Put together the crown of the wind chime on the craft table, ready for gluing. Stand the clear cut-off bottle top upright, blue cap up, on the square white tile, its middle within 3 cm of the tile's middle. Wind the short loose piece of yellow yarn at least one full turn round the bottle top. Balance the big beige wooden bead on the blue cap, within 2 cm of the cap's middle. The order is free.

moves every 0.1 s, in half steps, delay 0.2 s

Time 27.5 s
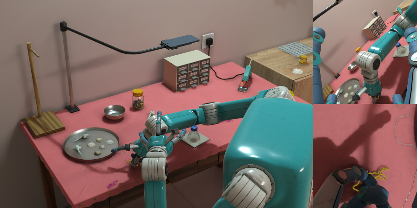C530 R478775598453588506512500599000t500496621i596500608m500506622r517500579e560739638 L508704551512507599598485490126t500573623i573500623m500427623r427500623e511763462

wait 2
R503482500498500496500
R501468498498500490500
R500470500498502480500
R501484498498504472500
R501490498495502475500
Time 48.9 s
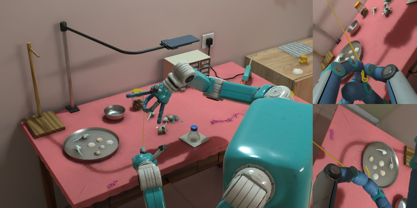C530 R490713601428567484479500598000t500496611i587500616m500505611r413500616e566718656 L489740565485530594599500516000t500506623i512500624m500494622r517500579e520769461

hold
hold
L501504496
L501510493502498501500
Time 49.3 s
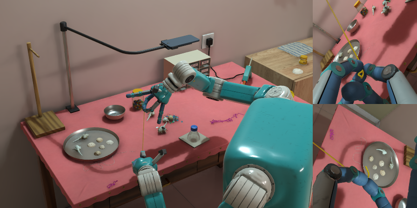C530 R490713601428567484479500598000t500496611i587500616m500505611r413500616e566718656 L489742564485529595599500516000t500506623i512500624m500494622r517500579e522771460

L502516491
L502518491503500500500
L501518490503500500500
L502514491
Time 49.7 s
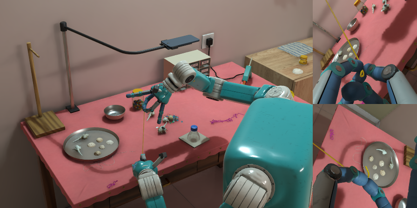C530 R490713601428567484479500598000t500496611i587500616m500505611r413500616e566718656 L489745562484528595599500516000t500506623i512500624m500494622r517500579e524772458

L502506494
L501500498
hold
hold
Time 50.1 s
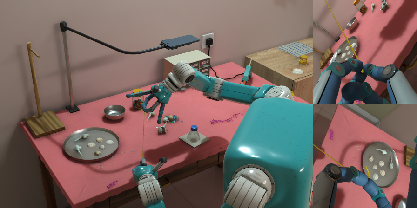C530 R490713601428567484479500598000t500496611i587500616m500505611r413500616e566718656 L489748561484527595599500516000t500506623i512500624m500494622r517500579e527772455

L501502498
L501508496503500500500
L501514493
L501516493
L501516493502500501500
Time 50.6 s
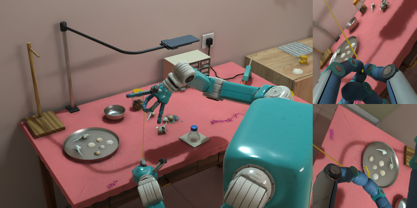C530 R490713601428567484479500598000t500496611i587500616m500505611r413500616e566718656 L489749561484526595599500516000t500506623i512500624m500494622r517500579e528773455

L501516493
L502514494503500500500
L501510496
hold
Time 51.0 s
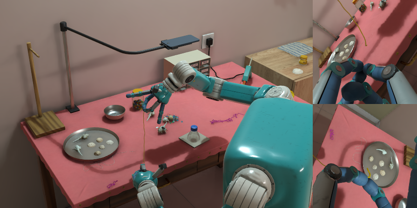C530 R490713601428567484479500598000t500496611i587500616m500505611r413500616e566718656 L489753559484525595599500516000t500506623i512500624m500494622r517500579e531773452

hold
hold
hold
hold
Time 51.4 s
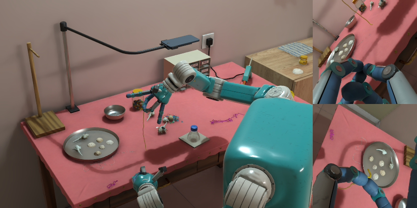C530 R490713601428567484479500598000t500496611i587500616m500505611r413500616e566718656 L489755559484524596599500516000t500506623i512500624m500494622r517500579e532774451

L503498500
hold
hold
hold
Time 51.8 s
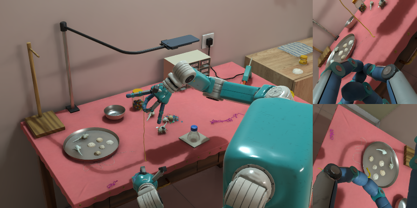C530 R490713601428567484479500598000t500496611i587500616m500505611r413500616e566718656 L489755559484524596599500516000t500506623i512500624m500494622r517500579e532774451

hold
hold
hold
hold
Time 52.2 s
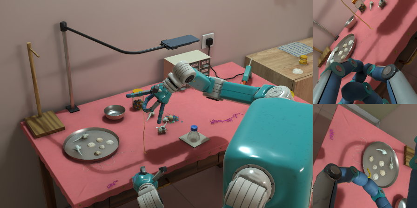C530 R490713601428567484479500598000t500496611i587500616m500505611r413500616e566718656 L489755559484524596599500516000t500506623i512500624m500494622r517500579e532774451

hold
hold
hold
hold
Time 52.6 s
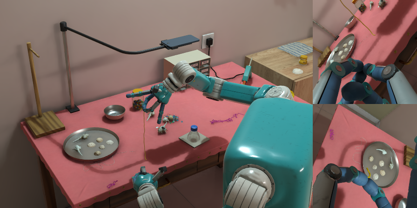C530 R490713601428567484479500598000t500496611i587500616m500505611r413500616e566718656 L489755559484524596599500516000t500506623i512500624m500494622r517500579e532774451

hold
hold
hold
hold
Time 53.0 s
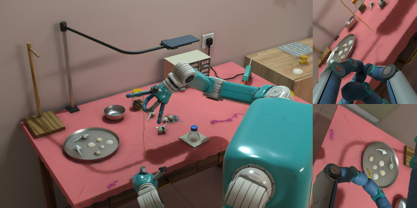C530 R490713601428567484479500598000t500496611i587500616m500505611r413500616e566718656 L489755559484524596599500516000t500506623i512500624m500494622r517500579e532774451

hold
hold
hold
hold
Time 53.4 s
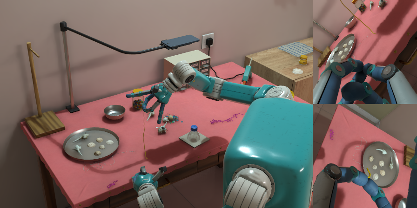C530 R490713601428567484479500598000t500496611i587500616m500505611r413500616e566718656 L489755559484524596599500516000t500506623i512500624m500494622r517500579e532774451

hold
hold
hold
hold
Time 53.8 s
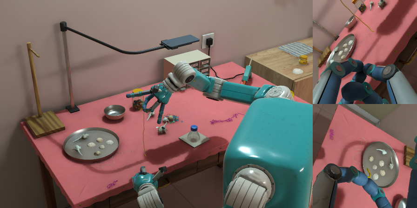C530 R490713601428567484479500598000t500496611i587500616m500505611r413500616e566718656 L489755559484524596599500516000t500506623i512500624m500494622r517500579e532774451

hold
hold
hold
hold
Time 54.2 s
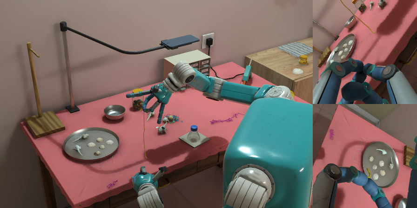C530 R490713601428567484479500598000t500496611i587500616m500505611r413500616e566718656 L489755559484524596599500516000t500506623i512500624m500494622r517500579e532774451

hold
hold
hold
hold
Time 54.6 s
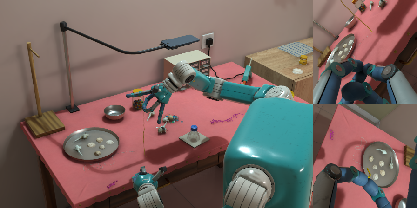C530 R490713601428567484479500598000t500496611i587500616m500505611r413500616e566718656 L489755559484524596599500516000t500506623i512500624m500494622r517500579e532774451

hold
hold
hold
hold
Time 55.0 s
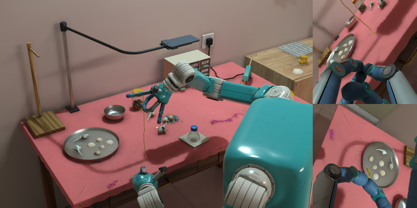C530 R490713601428567484479500598000t500496611i587500616m500505611r413500616e566718656 L489755559484524596599500516000t500506623i512500624m500494622r517500579e532774451

hold
hold
hold
hold
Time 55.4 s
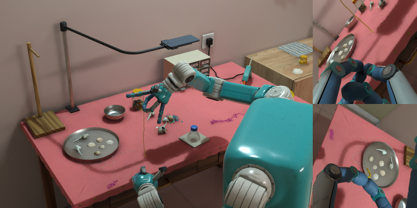C530 R490713601428567484479500598000t500496611i587500616m500505611r413500616e566718656 L489755559484524596599500516000t500506623i512500624m500494622r517500579e532774451

hold
hold
hold
hold
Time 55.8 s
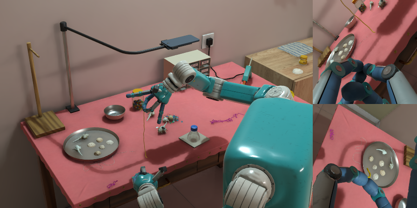C530 R490713601428567484479500598000t500496611i587500616m500505611r413500616e566718656 L489755559484524596599500516000t500506623i512500624m500494622r517500579e532774451

hold
hold
hold
hold
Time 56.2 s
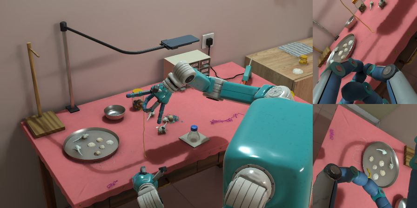C530 R490713601428567484479500598000t500496611i587500616m500505611r413500616e566718656 L489755559484524596599500516000t500506623i512500624m500494622r517500579e532774451

hold
hold
hold
hold
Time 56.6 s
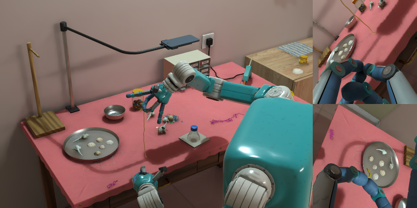C530 R490713601428567484479500598000t500496611i587500616m500505611r413500616e566718656 L489755559484524596599500516000t500506623i512500624m500494622r517500579e532774451

hold
hold
hold
hold
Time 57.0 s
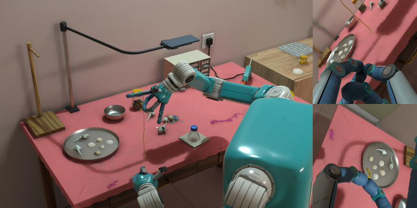C530 R490713601428567484479500598000t500496611i587500616m500505611r413500616e566718656 L489755559484524596599500516000t500506623i512500624m500494622r517500579e532774451

hold
hold
hold
hold
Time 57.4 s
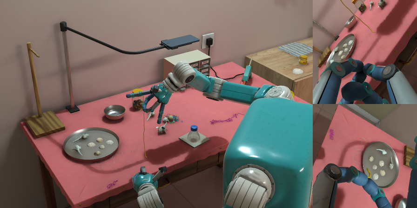C530 R490713601428567484479500598000t500496611i587500616m500505611r413500616e566718656 L489755559484524596599500516000t500506623i512500624m500494622r517500579e532774451

hold
hold
hold
hold
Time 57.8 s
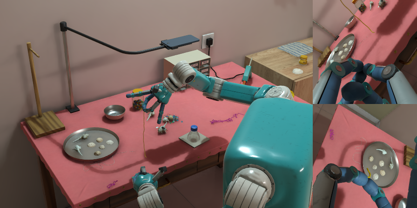C530 R490713601428567484479500598000t500496611i587500616m500505611r413500616e566718656 L489755559484524596599500516000t500506623i512500624m500494622r517500579e532774451

hold
hold
hold
hold
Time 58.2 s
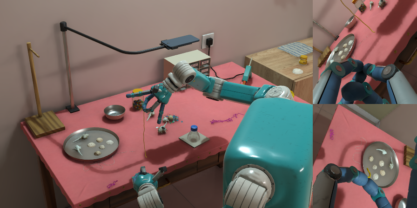C530 R490713601428567484479500598000t500496611i587500616m500505611r413500616e566718656 L489755559484524596599500516000t500506623i512500624m500494622r517500579e532774451

hold
hold
hold
hold
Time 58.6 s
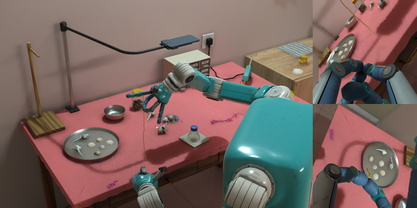C530 R490713601428567484479500598000t500496611i587500616m500505611r413500616e566718656 L489755559484524596599500516000t500506623i512500624m500494622r517500579e532774451

hold
hold
hold
hold
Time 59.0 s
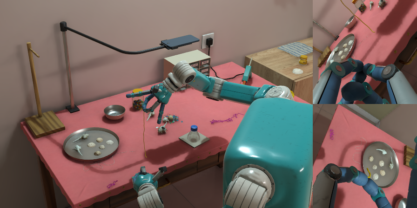C530 R490713601428567484479500598000t500496611i587500616m500505611r413500616e566718656 L489755559484524596599500516000t500506623i512500624m500494622r517500579e532774451

R515498510498502499500 L503490487
R532500521496506499500 L506484471
R542502530494508498500 L509480461
R548504536493510496500 L511478457
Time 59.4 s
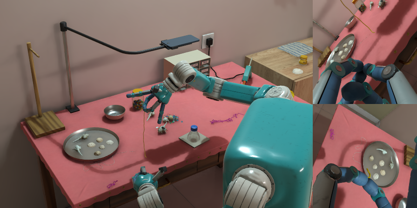C530 R491713602428567484480501598000t500496611i587500616m500505611r413500616e567719656 L489754558484524596599500516000t500506623i512500624m500494622r517500579e532773450

R553502540491512495500 L510476454
R554502538491510495500 L510476454
R554504538491510495500 L508480460
R553504540491512495500e547516524 L506484468
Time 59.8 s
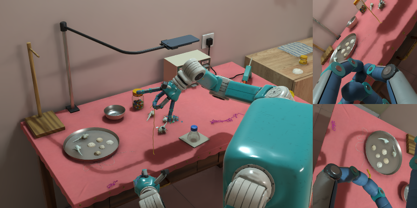C530 R501714609428568486487507599000t500496611i587500616m500505611r413500616e575721663 L491750549484524596599500516000t500506623i512500624m500494622r517500579e534771442

R553504540493512496500e550514521 L504490483
R551504538493510496500e553512521 L502494494
R553504540494510495500
R553504540492510494500
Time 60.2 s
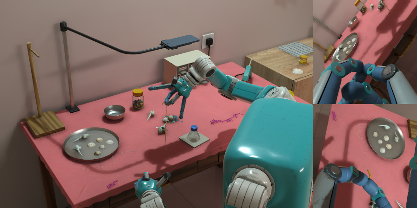C530 R512715618429569487496514599000t500496611i587500616m500505611r413500616e586724669 L492748542484524596599500516000t500506623i512500624m500494622r517500579e535769435

R551502538491510495500
R550502537493510496500
R544502532493510496500
R535502524494508498500
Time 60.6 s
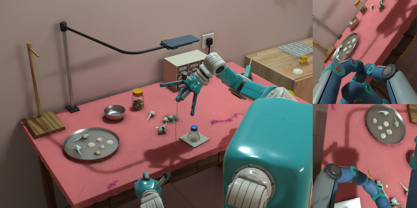C530 R524717627431571488504520598000t500496611i587500616m500505611r413500616e599726673 L492747542484524596599500516000t500506623i512500624m500494622r517500579e535768435

R521500512
hold
hold
hold
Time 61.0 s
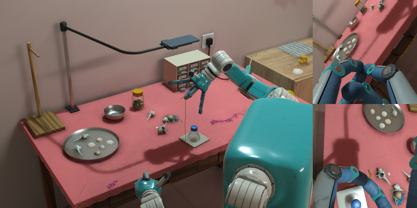C530 R531718633431572489510524597000t500496611i587500616m500505611r413500616e609727675 L492747542484524596599500516000t500506623i512500624m500494622r517500579e535768435

R500498500
hold
hold
hold
